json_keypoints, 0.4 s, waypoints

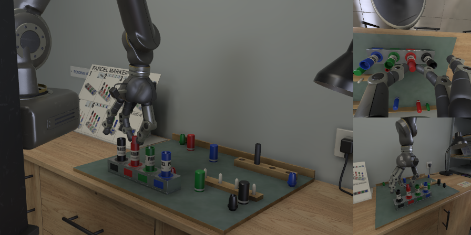R 458 -91 141, 2 7 -100, 42 90 7, 16, tips 0 -21 176, 30 94 176, 0 19 178, -30 94 176. Base. Camera -653 -564 480, 93 29 -23, 31 -95 2
{"arm": {"points": [455.8, -99.2, 260.5, 450.5, -106.9, 139.5, 465.8, -74.3, 142.1], "thumb": [0.0, -20.5, 175.6], "index": [30.3, 94.5, 176.1], "middle": [0.0, 19.0, 178.3], "ring": [-30.3, 94.4, 175.9]}, "base": [0.0, 0.0, 0.000]}

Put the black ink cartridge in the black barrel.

{"arm": {"points": [470.5, -125.9, 285.0, 461.0, -142.9, 163.3, 485.0, -91.7, 167.4], "thumb": [0.0, -31.4, 175.6], "index": [30.3, 112.6, 166.2], "middle": [0.0, 29.1, 178.2], "ring": [-30.3, 114.4, 164.9]}, "base": [0.2, 0.0, 0.000]}
